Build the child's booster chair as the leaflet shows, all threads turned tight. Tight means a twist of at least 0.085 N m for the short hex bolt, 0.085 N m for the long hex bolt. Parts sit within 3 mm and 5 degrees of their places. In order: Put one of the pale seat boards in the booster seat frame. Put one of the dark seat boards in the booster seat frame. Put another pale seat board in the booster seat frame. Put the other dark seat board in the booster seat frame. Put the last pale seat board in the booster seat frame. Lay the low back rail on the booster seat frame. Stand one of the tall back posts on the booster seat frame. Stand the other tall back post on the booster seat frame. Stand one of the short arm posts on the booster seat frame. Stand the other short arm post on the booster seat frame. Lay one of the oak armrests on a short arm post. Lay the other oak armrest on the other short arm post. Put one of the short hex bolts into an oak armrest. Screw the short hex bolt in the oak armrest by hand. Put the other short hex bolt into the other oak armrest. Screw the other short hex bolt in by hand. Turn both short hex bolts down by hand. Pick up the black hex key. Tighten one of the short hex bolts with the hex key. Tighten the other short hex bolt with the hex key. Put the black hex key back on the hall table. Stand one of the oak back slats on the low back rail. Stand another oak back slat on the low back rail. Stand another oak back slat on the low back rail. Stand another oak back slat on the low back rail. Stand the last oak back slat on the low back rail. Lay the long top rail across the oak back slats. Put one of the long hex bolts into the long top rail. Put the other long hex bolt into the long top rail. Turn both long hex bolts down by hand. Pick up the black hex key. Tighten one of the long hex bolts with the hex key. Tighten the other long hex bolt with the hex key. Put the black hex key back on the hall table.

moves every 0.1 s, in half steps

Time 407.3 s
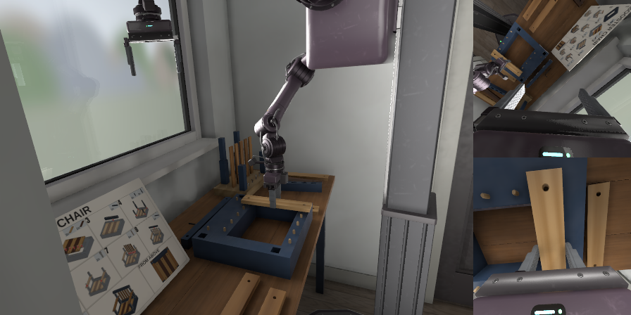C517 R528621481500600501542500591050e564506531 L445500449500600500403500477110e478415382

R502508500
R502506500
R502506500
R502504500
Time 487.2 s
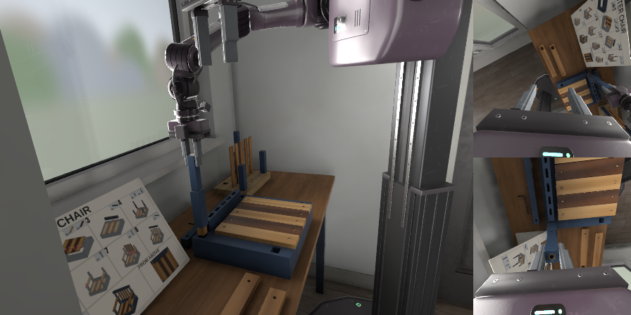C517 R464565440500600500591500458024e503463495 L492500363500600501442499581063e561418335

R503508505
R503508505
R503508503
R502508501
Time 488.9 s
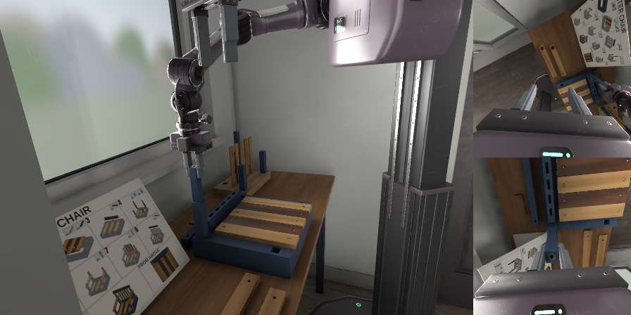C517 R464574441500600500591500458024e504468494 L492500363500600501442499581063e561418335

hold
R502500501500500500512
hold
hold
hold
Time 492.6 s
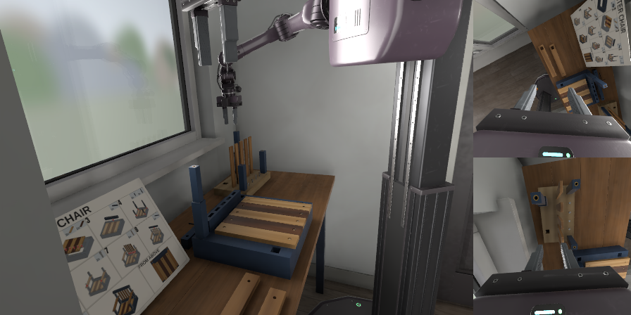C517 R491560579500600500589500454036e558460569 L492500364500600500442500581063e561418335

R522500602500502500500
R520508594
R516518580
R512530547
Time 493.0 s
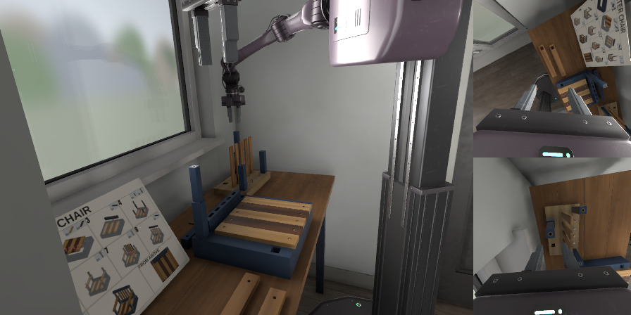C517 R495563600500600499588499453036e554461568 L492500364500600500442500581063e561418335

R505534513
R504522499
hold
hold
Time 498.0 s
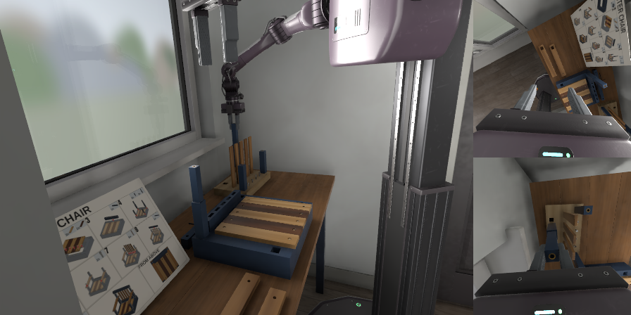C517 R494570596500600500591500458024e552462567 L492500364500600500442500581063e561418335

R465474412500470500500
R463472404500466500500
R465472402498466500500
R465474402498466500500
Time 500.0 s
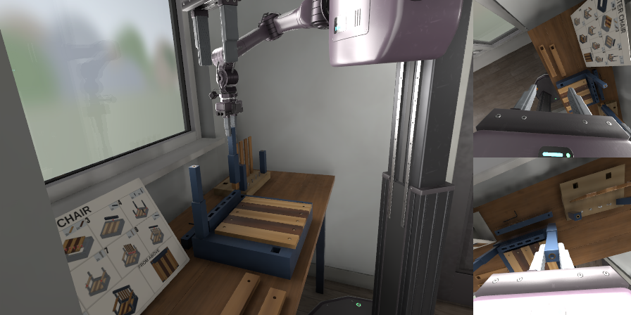C517 R492561517500600500559500581024e542459562 L492500364500600500442500581063e561418335

R524500448500466500500
R522500455500472500500
R517506469500480500500
R511516485500490500500
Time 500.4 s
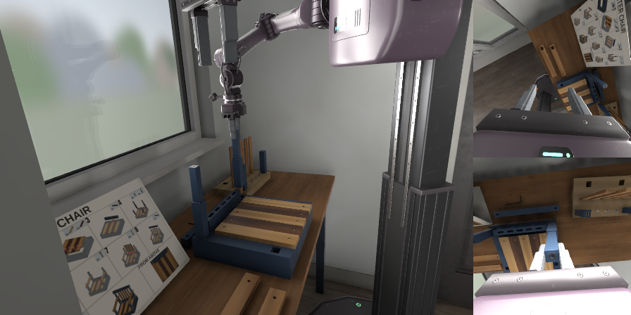C517 R496563508500600500542500591024e538460560 L492500364500600501442500581063e561418335

R505516497
hold
hold
R504498499
hold
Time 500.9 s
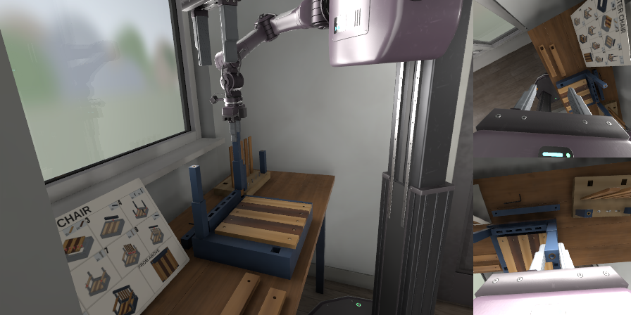C517 R496565508500600500542500591024e537460559 L492500364500600500442500581063e561418335

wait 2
R500498498
hold
R502498500
hold
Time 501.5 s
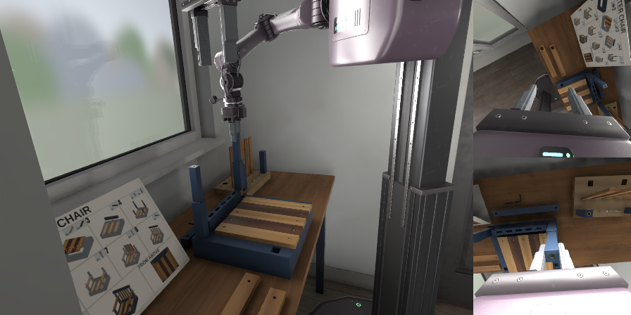C517 R496565508500600500543500590024e537460559 L492500364500600500442500581063e561418335

hold
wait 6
R504500499
R506504500
R506508500500498500500
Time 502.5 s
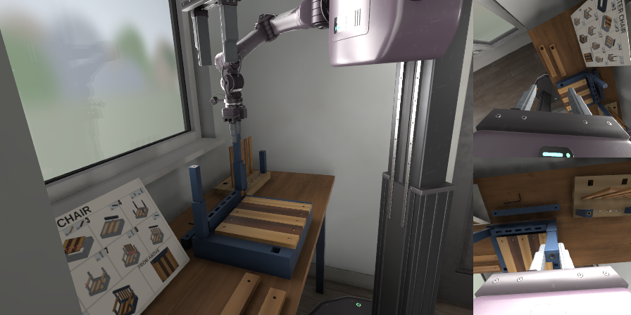C517 R496566508500600500543500591024e537461559 L492500364500600500442500581063e561418335

R504508499
R502508500
R502508500
R502508500e487496491
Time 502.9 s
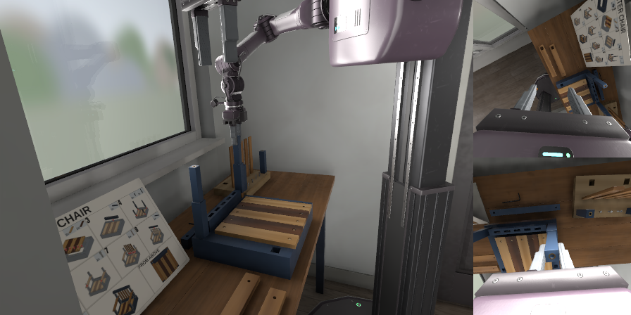C517 R496568508500600500542500591024e536461559 L492500364500600500442500581063e561418335

R502508500
R502506500
R504508499
R504508499
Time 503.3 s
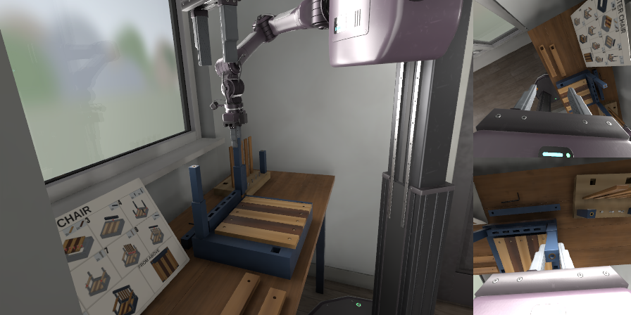C517 R496571509500600500542500591024e535461558 L492500364500600500442500581063e561418335

R504508499
R502508500
R502508500
R502508500
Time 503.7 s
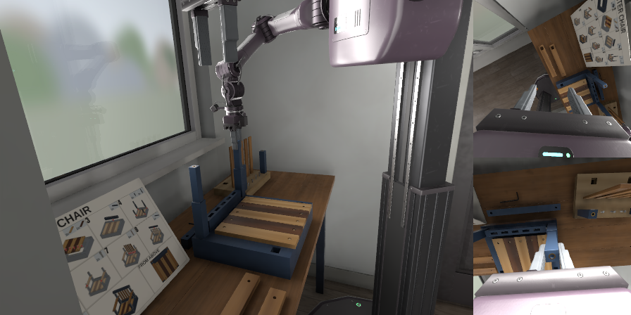C517 R496573508500600500542500591024e534462557 L492500364500600500442500581063e561418335

R504506499
R504502499
hold
R502500500
hold
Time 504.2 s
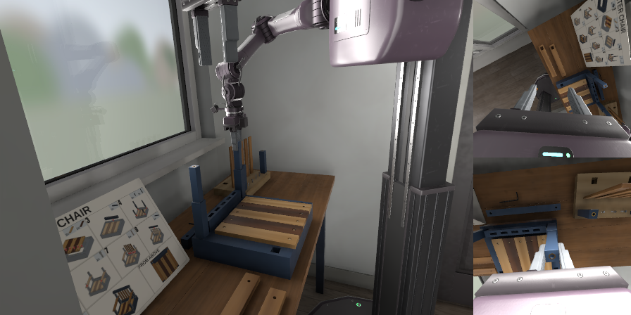C517 R496574508500600500542500591024e534462557 L492500364500600501442500581063e561418335

R502498500 L502496500
hold
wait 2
R502498500500500500512
hold
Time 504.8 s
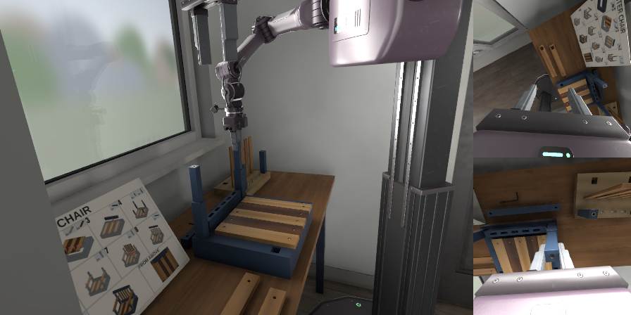C517 R496574509500600500542500591024e534462557 L492499364500600500442500581063e561418335

hold
hold
hold
hold
hold
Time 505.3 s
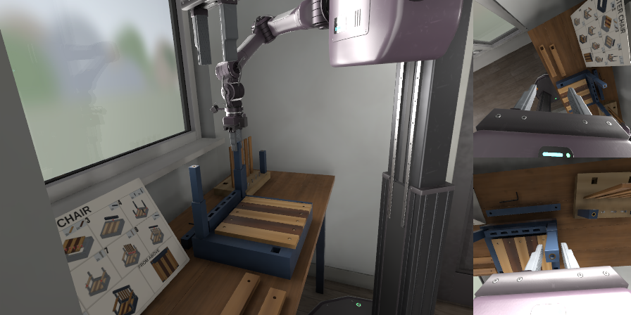C517 R496574508500600500542500591036e534462557 L492499364500600500442500581063e561418335

R504484499
R504468499
R502456500
R502450501
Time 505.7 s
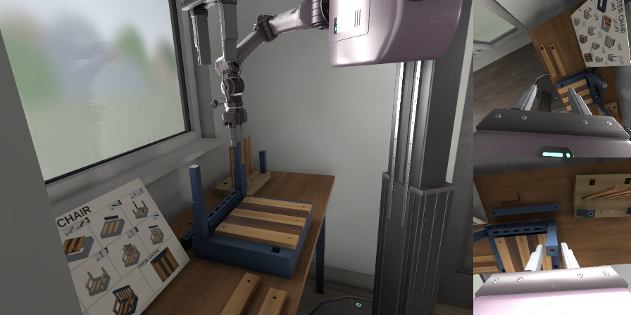C517 R496568508500600500542500591036e536461559 L492499364500600500442500581063e561418335

R505454519500502500500
R507466546
R511488574500504500500
R509510593500504500500
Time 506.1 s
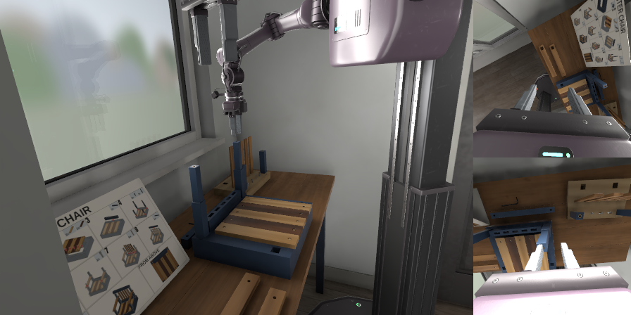C517 R497561518500600500543500590036e546460564 L492499363500600501442499581063e561418335

R511532598500504500500
R511548592500504500500
R509564576500504500500
R507578558
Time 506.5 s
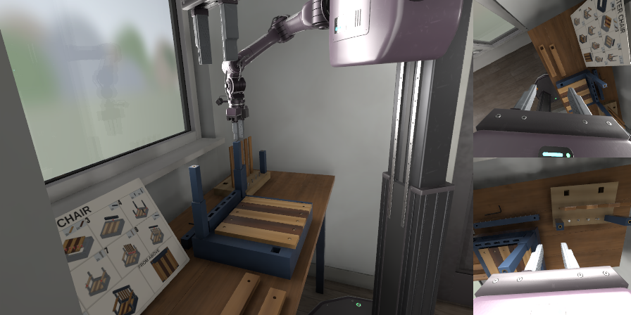C517 R499571538500600499546501589036e554462568 L492499364500600500442500581063e561418335

R504588538502502500500
R503592520
R504578507
R504556501
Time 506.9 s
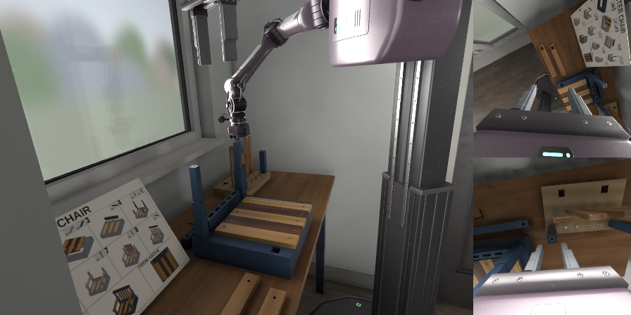C517 R499591544501600500547500588036e546466564 L492499364500600500442500581063e561418335

R504530499
hold
hold
hold
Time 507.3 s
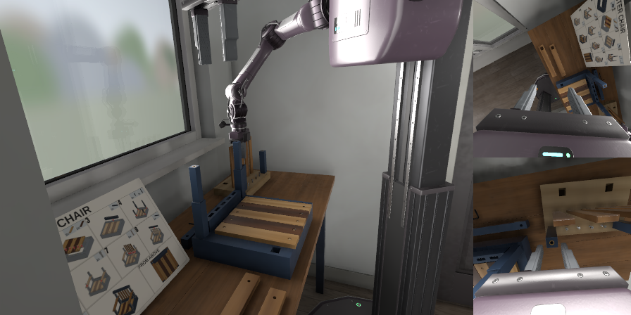C517 R500595544501600500547500588036e544468563 L492499364500600500442500581063e561418335

R501498498
hold
hold
hold
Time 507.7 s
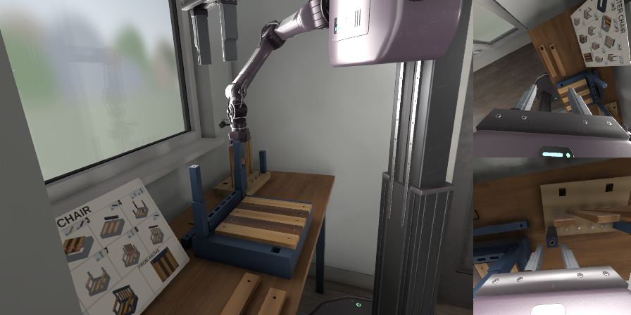C517 R499595544500600500547500588036e544468563 L492499364500600500442500581063e561418335

hold
R504498499500500500506
R504504499
R502510500
R501514498500500502500
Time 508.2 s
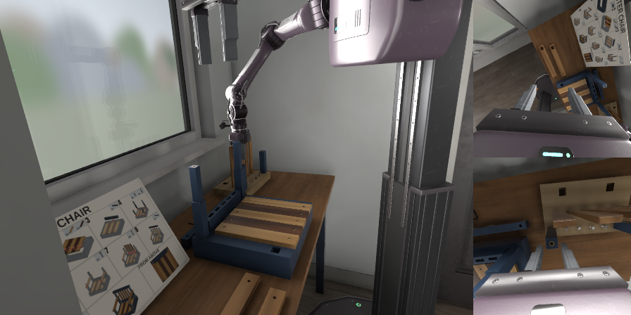C517 R499597544500600500547500588038e543468562 L492499364500600500442500581063e561418335

R503514497
R503516497
R501522498
R502528500
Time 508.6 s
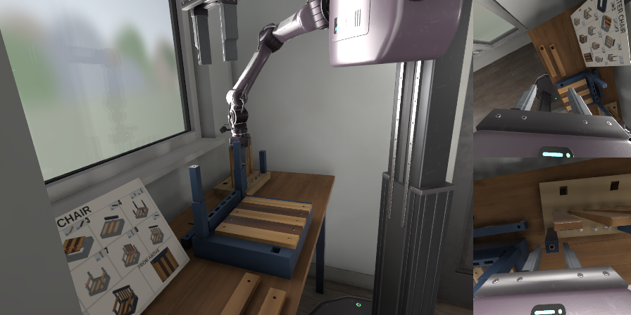C517 R500602544500600500547500588042e541470561 L492499364500600500442500581063e561418335

R501530498
R504528499
R502526500
R501514498
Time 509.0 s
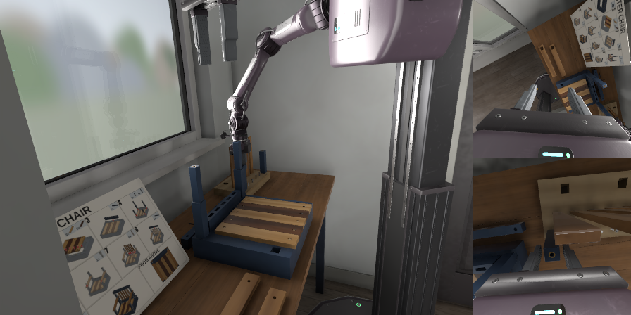C517 R500608544500600500547500588042e538474558 L492499364500600500442500581063e561418335

R503502497
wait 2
R502498500500500500460
R502498500500500500460
R502498500500500500460
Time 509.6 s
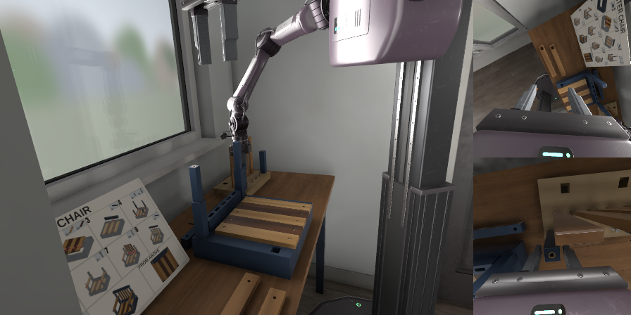C517 R500608544500600500547500588042e538475558 L492499364500600500442500581063e561418335

hold
hold
R501498498500500500469
hold
hold
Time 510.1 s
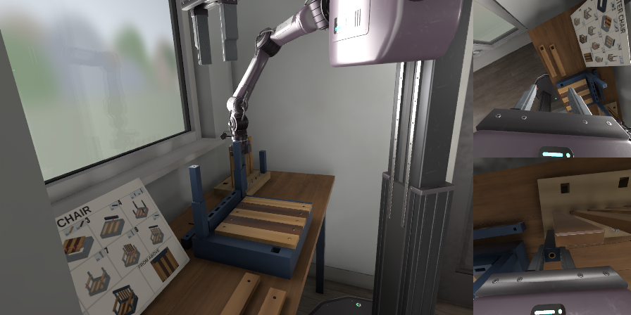C517 R500609544500600500547500588028e537475557 L492499364500600500442500581063e561418335

R502488500
R502472500
R502458500
R503454497
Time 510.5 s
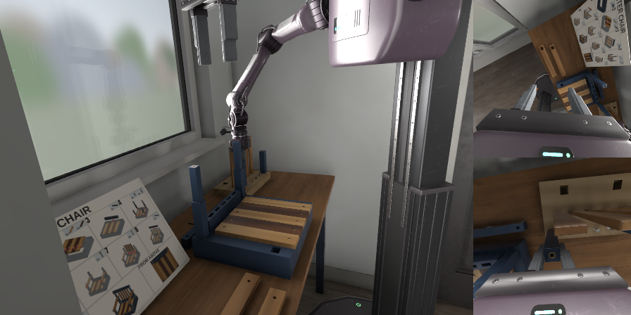C517 R499602544500600500547500588028e540472560 L492499364500600500442500581063e561418335

R505448497
R507438494
R515430480
R531430459
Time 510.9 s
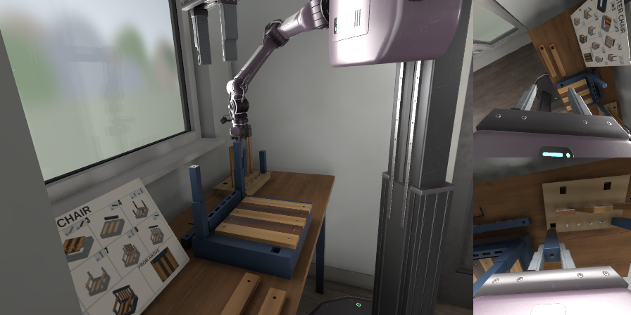C517 R502588541500600500547500588028e548466565 L492499364500600500442500581063e561418335

R546444439
R559468423
R560486412500498500500
R554494406
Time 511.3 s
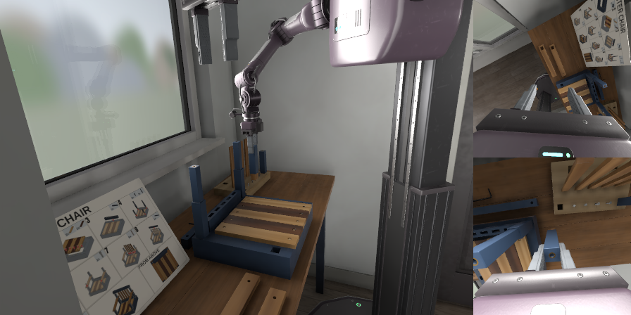C517 R514582523499600500546500589028e553464567 L492499364500600500442500581063e561418335

R545496400
R537496396
R529494394500498500500e423518456
R518494394e415520443
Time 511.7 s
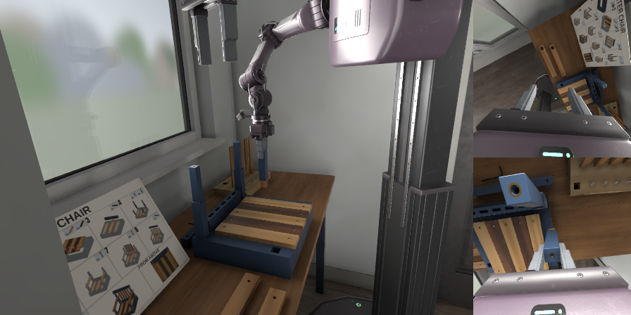C517 R520582503500600500546500589028e541468561 L492499364500600500442500581063e561418335

R510494394500498500500e415524433
R507494391498498499500e418528420
R501494390e422526413
R500494393
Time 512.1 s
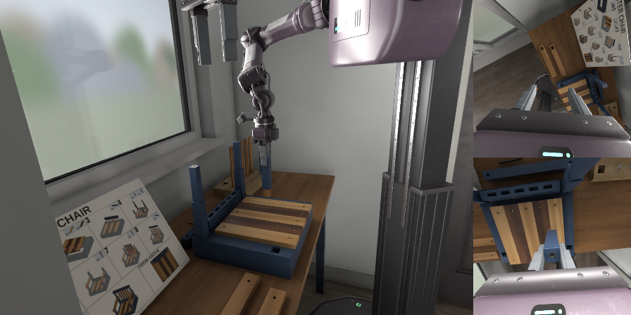C517 R521581479500600500545500589028e522474544 L492499364500600500442500581063e561418335

R501494392500498500500
R501494392
R500494393
R500494393
